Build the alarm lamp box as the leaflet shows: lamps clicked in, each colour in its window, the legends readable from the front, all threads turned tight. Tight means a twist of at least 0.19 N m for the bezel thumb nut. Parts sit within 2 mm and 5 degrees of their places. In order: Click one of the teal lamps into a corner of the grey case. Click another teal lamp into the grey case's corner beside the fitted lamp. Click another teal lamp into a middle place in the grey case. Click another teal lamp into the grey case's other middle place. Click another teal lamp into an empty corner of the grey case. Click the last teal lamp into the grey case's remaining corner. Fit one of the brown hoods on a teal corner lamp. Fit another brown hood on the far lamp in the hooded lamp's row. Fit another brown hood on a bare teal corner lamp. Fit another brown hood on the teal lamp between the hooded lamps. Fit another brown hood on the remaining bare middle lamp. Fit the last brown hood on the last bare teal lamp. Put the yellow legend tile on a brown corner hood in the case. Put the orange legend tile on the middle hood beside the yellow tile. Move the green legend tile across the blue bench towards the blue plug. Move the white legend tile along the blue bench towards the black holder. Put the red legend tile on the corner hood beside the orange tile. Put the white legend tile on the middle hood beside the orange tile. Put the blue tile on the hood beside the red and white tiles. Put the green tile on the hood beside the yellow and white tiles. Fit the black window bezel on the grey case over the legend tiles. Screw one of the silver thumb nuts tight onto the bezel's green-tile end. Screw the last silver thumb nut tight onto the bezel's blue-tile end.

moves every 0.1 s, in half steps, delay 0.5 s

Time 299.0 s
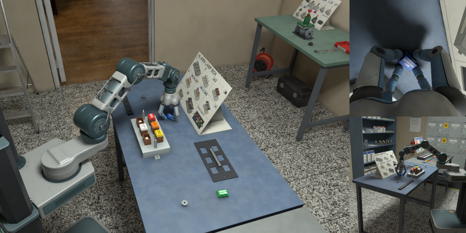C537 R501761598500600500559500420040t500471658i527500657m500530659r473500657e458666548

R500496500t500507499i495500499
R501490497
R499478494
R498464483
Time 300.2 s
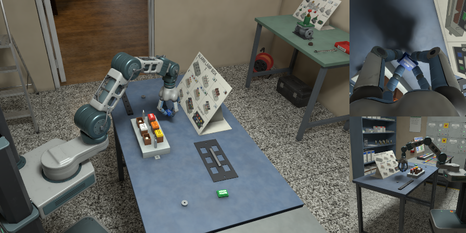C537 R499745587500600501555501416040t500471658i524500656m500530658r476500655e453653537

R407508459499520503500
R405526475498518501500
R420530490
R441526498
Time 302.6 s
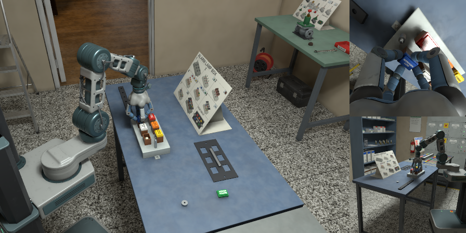C537 R463743567500600500532500405040t500471658i524500656m500530658r476500656e428638519

R500498500t500498500i502500500m500502500r498500500
R500496500t500496500i504500500m500504500r496500500
R502480499t500491499i512500500m500509500r488500500
R505464491i512500501m500507500r489500501
R518462460t500496500m500504500r491500501
R533470426498502501500
R546476407498504501500
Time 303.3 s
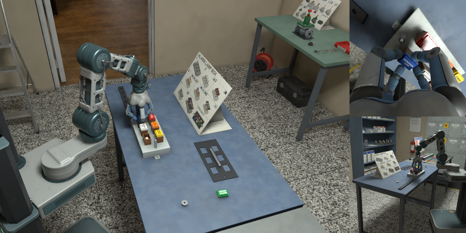C537 R463743567500600500532500405044t500469658i525500657m500532658r475500656e428637518

R549478405500504500500
R553480408500504500500
R554484409
R557488410498502501500
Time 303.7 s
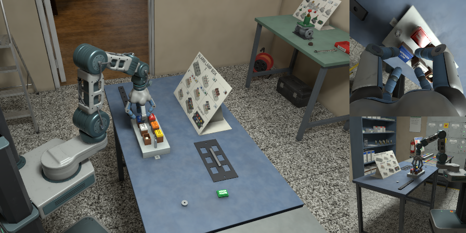C537 R467736560500600500532500405057t500462658i537500657m500538658r464500657e426636511

R559490411498504501500e523500464
R565494413
R565498415500504500500
R566500417
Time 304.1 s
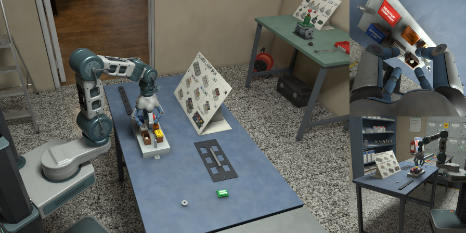C537 R478731540500600501529501404057t500462658i537500657m500538658r463500657e426636500

R569502418499504498500
R572508419
R573512422
R574514424499504498500
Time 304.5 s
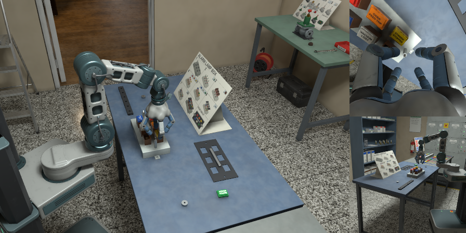C537 R491730522499600501527501404057t500462658i537500657m500538658r463500657e432636493

R575516426
R576522428500504500500
R578526431
R579530433499504498500
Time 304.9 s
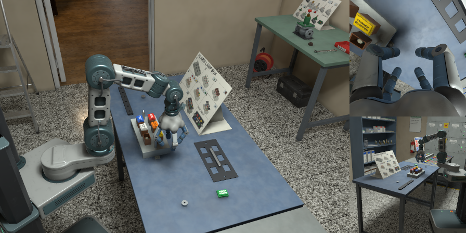C537 R507731505500600500526501403057t500462658i537500657m500538658r463500657e443637489

R578532436
R580536441499504498500
R581540443
R582546445499502498500
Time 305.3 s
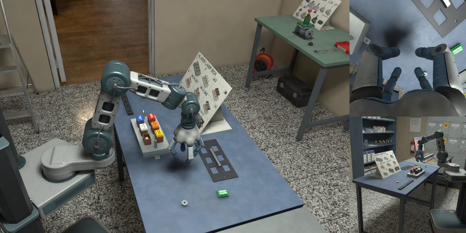C537 R523736489499600501523501403057t500462658i537500657m500538658r463500657e458641484

R578546451499504498500
R568542461
R553536472500504496500
R536524483
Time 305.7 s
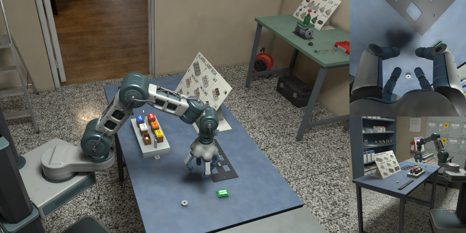C537 R540743476499600500521500402057t500462658i537500657m500538658r463500657e474650478

R523514489499502498500
R512508497499502498500
hold
hold
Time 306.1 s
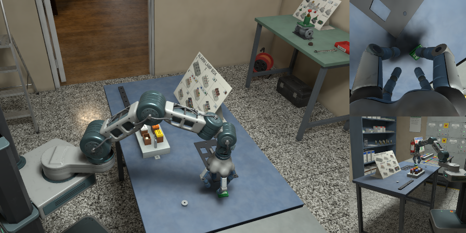C537 R554752468499600500519500402057t500462658i537500657m500538658r463500657e487664473

R500498500
hold
R502502499
R508506498500498500500
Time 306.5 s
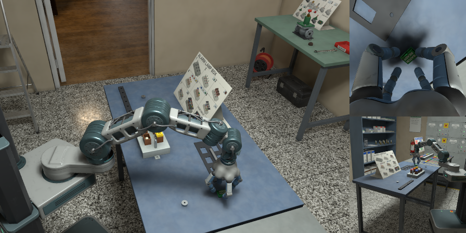C537 R557755466500600500517500401057t500462658i537500657m500538658r463500657e489667472

R510516497
R506528499500498500500
R503530501
R499522503
R500510500
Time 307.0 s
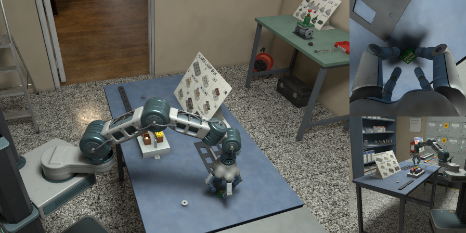C537 R558755466500600500517500401057t500462658i537500657m500538658r463500657e489668472

R500504500
hold
hold
hold
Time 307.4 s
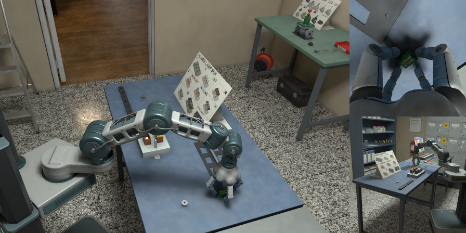C537 R559760466500600500518500402057t500462658i537500657m500538658r463500657e491671472

Rt500506500i494500500m500493499r505500500
R500502500t500513500i488500500m500487499r511500500
Rt500513500i488500500m500487500r511500500
Rt500512500i488500500m500488500r512500500
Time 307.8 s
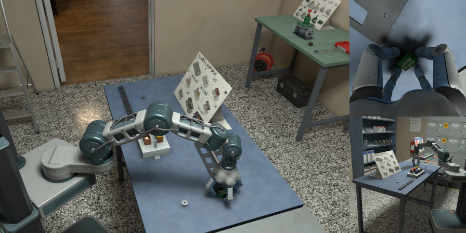C537 R559761466500600500518500402057t500462658i537500657m500538658r463500657e491671472

Rt500506500i500500499m500495500r499500500
Rt500501500i497500499r503500499
Rt500504497i491500496m500495497r509500496
Rt500506496i487500495m500492496r513500495
R499496498t500506497i488500496r512500496
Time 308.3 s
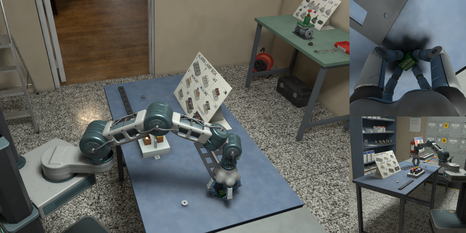C537 R559761466500600500518500402031t500476658i529500659m500525658r470500659e491671472

R500490500m500493497r511500496
R498476501
R495458504500498500500
R485432514500490500500
R468416526501480502500e463442507
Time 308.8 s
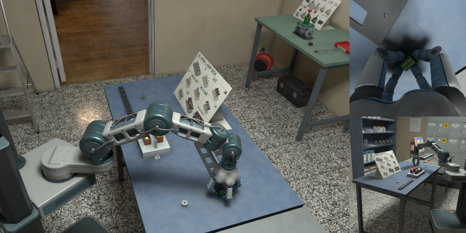C537 R559761466500600500519500402028t500477657i529500658m500524657r470500658e491671472

R453416541500468500500e449432514
R439426548500456500500
R430440558501450502500
R424448563501450502500
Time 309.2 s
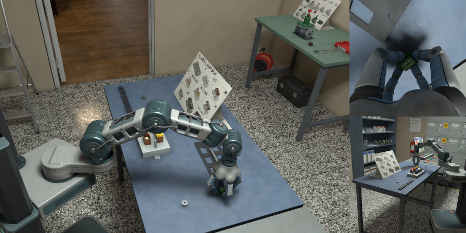C537 R557752467500600500521500402028t500477657i529500658m500524657r470500658e488666473

R421460565499450503500
R418466569499450503500
R419474571501450502500
R419478571501450502500
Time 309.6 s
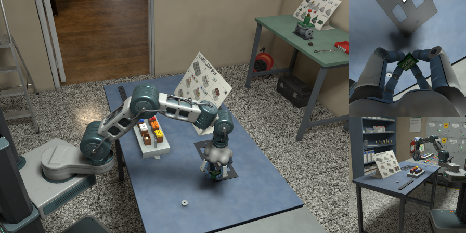C537 R546737477501600500548500412028t500477657i529500658m500524657r470500658e476652476

R415484572499450503500
R415488572499450503500e437480508
R415492572501450502500
R416496570501450502500
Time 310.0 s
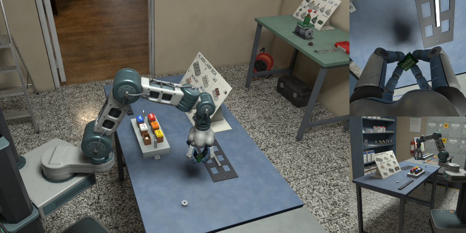C537 R529729490501600500576499435028t500477657i529500658m500524657r470500658e460642481

R415502572501450502500
R415506572499450503500
R416510570501450502500
R418516569501450502500
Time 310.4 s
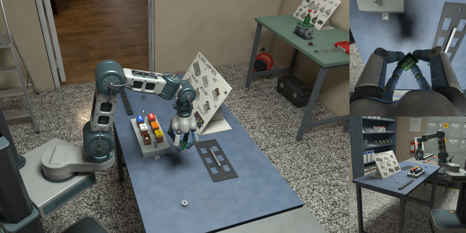C537 R511726505501600500594499467028t500477657i529500658m500524657r470500658e446637483

R420526568501452502500
R424534563501458502500
R441538548501474502500
R460538533
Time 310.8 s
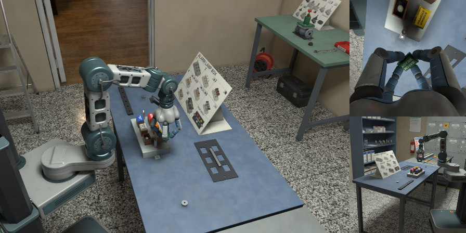C537 R493728520501600500600499503028t500477657i529500658m500524657r470500658e435636485

R479532517500498500500
R492522506
R498512501
hold
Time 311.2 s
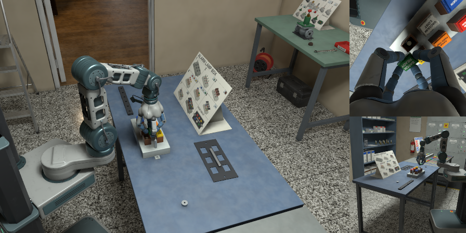C537 R477734533500600500595500532028t500477657i529500658m500524657r470500658e431636488

hold
hold
R500506500
R500512500501502502500
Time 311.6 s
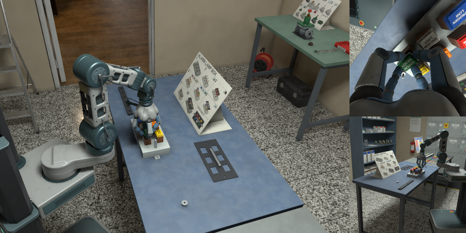C537 R474739535500600500594500533028t500477657i529500658m500524657r470500658e432636490

R500512500
R500510500
R500510500
R501510502
R500508500
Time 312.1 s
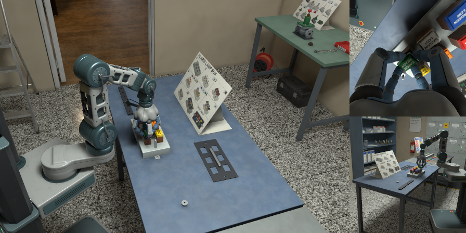C537 R474741535500600500595500532028t500477657i529500658m500524657r470500658e433636491

R500506500
hold
hold
Rt500503499i491500497m500495498r508500497
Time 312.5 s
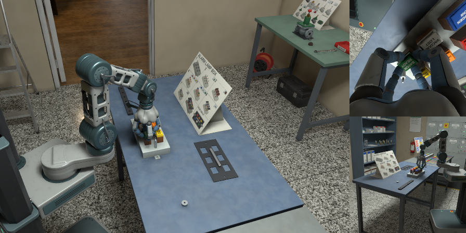C537 R474743535499600500595501532028t500477657i529500658m500524657r470500658e434636492

R500498500t500501499i497500499m500498499r503500499
Rt500499500i501500500m500501500r499500500
R500496500t500497500i503500500m500503500r497500500
R500480500t500495500i505500500m500505500r495500500
R505462496500498500500t500488500i510500499m500512500r489500499
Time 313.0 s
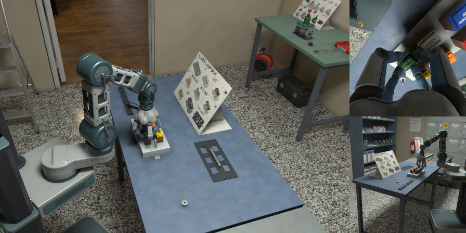C537 R474744535499600500595500532028t500477657i529500658m500524657r470500658e435636492

R529450477500492500500i506500499m500510500r494500499
R558448454500484500500t500493500i503500499r498500499
R576452445500480500500r502500500
R583458446500480500500i499500500
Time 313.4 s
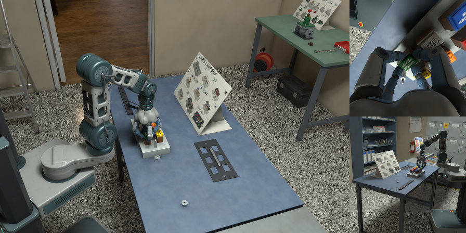C537 R474743535499600500595501532032t500475657i531500658m500526657r468500658e434636491

R587466451498480501500
R594474455498480501500
R599486461499480498500
R602496468499482498500
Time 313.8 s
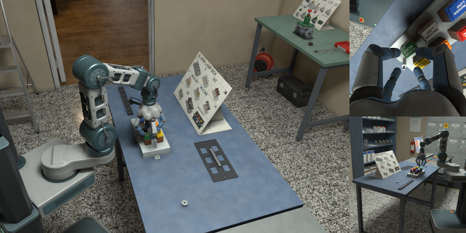C537 R482732529500600501592500539053t500464657i537500658m500536657r462500657e434636486

R601510475499482498500
R603522483501480497500
R602534490501480497500
R598542497499480498500
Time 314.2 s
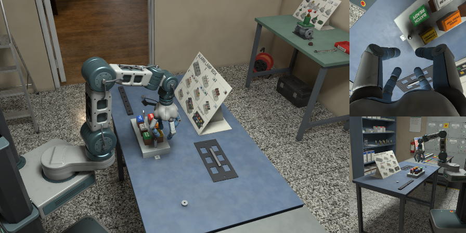C537 R502726519499600500585501553054t500464657i537500658m500536657r463500658e445637486

R593552504499480498500
R587560509501480497500
R582568514501482497500
R577572516501482497500
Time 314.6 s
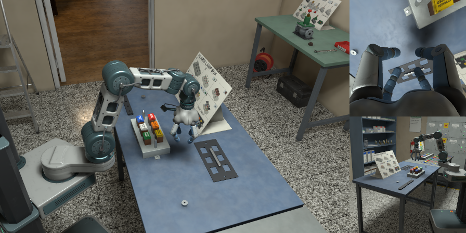C537 R523728514499600500577501564054t500464657i537500658m500536657r463500658e462644489

R562564519501480497500
R546550518500480496500
R530534512500480496500
R518522509501482497500
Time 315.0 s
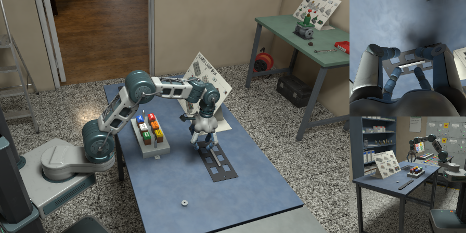C537 R542739515498600500566501575054t500464657i537500658m500536657r463500658e479657494

R510512506501488497500
hold
hold
R498498501
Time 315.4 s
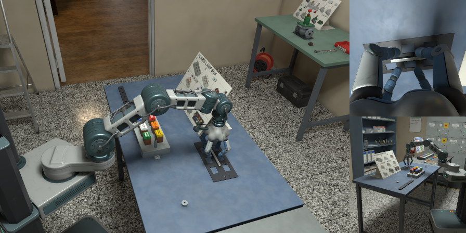C537 R554751518499600500555501584054t500464657i537500658m500536657r463500658e488671497

hold
hold
R499504503t500510500i490500500m500490500r505500500
R497510504498498501500
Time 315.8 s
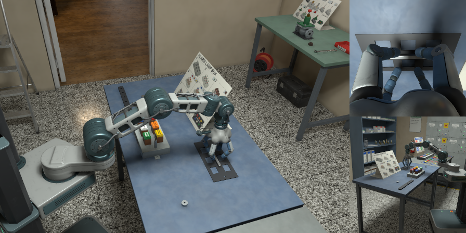C537 R556754519500600500548500587054t500464657i537500658m500536657r463500658e489672498

R497522504t500505500i495500500m500495500r505500500
R499530503t500503500i496500500m500496500r505500500
R500526500r505500500
R499516498t500502499i497500499m500497499r503500499
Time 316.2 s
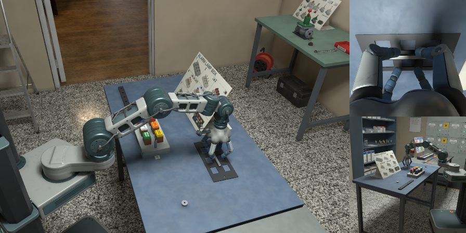C537 R556754519500600500549500587054t500464657i536500658m500536657r463500658e489672498

R500506500t500508497i488500495m500489496r511500496
R500502500t500500501i499500500m500499500r502500500
Rt500499501i502500501m500502501
hold
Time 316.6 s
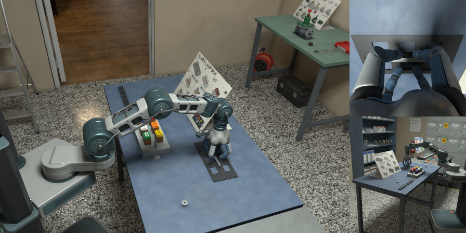C537 R556758519499600500548501588037t500472657i528500658m500528657r470500658e490674499

Ri503500501
Rt500510500i490500500m500490500r510500500
R500502500t500504499i494500498m500494498r506500498
Rt500504500i496500500m500497500r504500500
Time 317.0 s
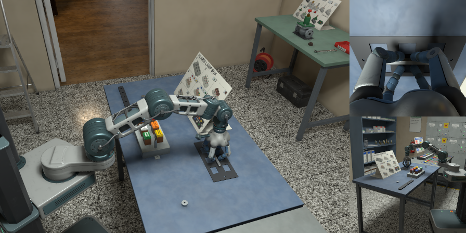C537 R556760519500600500548501588028t500476657i522500656m500523656r476500656e490674499

R500502500t500501500m500499500
Rt500508497i489500496m500489496r511500496
Rt500514493i479500489m500479489r521500489
Rt500517490i474500485m500474485r526500485
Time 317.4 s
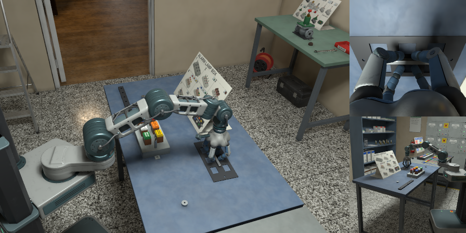C537 R556760519500600500548500588022t500480658i521500657m500521657r479500657e490674498

Rt500511495i483500491m500483491r518500491
Ri484500492m500484492r516500492
hold
R500496500r517500491
R500492500
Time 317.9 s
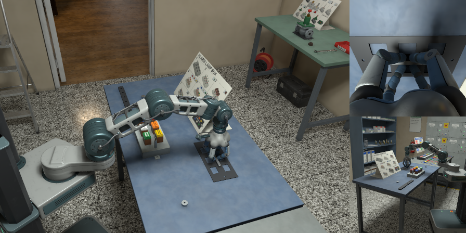C537 R556760519500600500548500588017t500482656i518500656m500518656r482500656e490675499

R493482499
R484468499
R462452499
R436436500500498500500t500512494i482500490m500481490r519500490e448424476
R416428501t500514493i479500488m500479488r522500488e433416472
R408430502t500515492i477500486m500476486r524500486e425418479
R401438512
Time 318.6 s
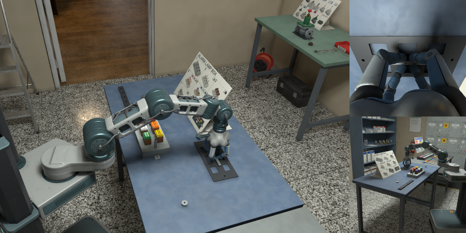C537 R555758519500600500548501588017t500482656i518500656m500518656r482500656e488671498

R399444520501498502500
R397452526
R398460532
R398470541
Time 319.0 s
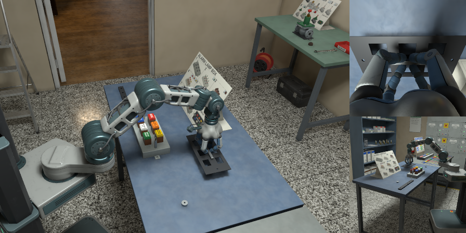C537 R541745519501600500547500588017t500483656i518500656m500518656r482500656e475654493

R397478548499498503500
R398486556
R402492563
R407500570
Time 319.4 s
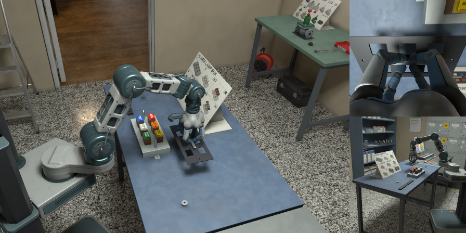C537 R520734523501600500546499589016t500483656i517500656m500518656r482500656e458642490

R411506574
R424510572499498503500
R441510562
R460510546501498502500
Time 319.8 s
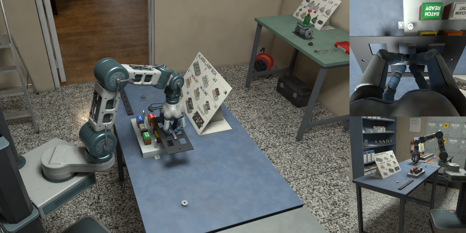C537 R498731533501600500546500589016t500483656i517500656m500518656r482500656e445638491

R475506530
R486502518
R495500507
hold
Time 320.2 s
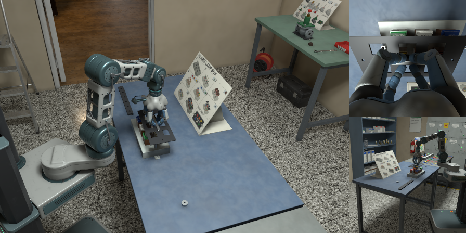C537 R481732548500600500545500589016t500483656i517500656m500518656r482500656e440637497

hold
hold
hold
R498504501
